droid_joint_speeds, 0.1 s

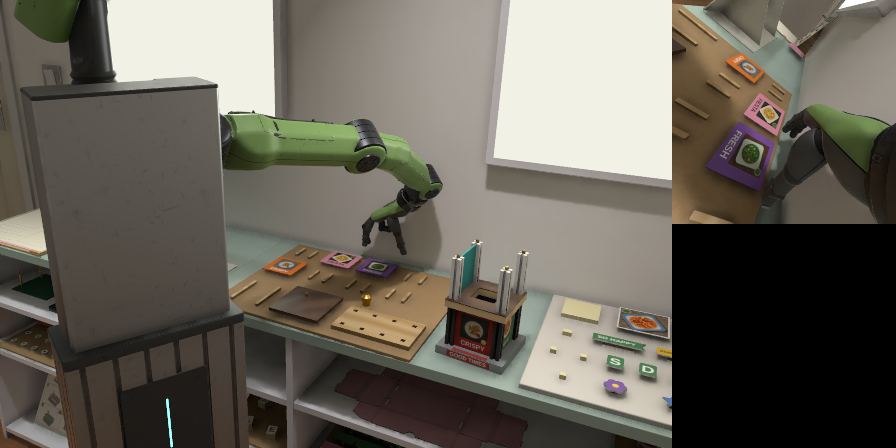R joints -54 85 36 64 62, 226 -716 66, 5 -9 -99, 92 40 1, 95, tips 15 -8 124, 24 102 125, 6 102 125, -10 40 66. Torso joints 630. Base. Camera -944 217 685, 78 -52 -35, -55 -84 1

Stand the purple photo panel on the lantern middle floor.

[0.03, -0.11, 0.26, -0.43, -0.28, 0.01, 0.000, 0.000, 0.000, 0.000, 0.000, 0.000, 0.000, 0.000, 0.000, 0.000, 0.000, 0.000, 0.000, 0.000, 0.000, 0.00]
